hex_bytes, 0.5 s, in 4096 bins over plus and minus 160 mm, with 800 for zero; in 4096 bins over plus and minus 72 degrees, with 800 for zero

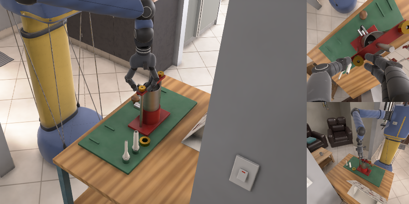R -10 892 1209, -1 100 1, 97 0 25, 37, tips 0 -30 176, 15 29 178, -15 30 178. Base. Camera 2030, 3 63 78, 100 -5 0

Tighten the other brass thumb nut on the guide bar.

7EF80C7FF80E80623AC23800800800800800800800800800800800800
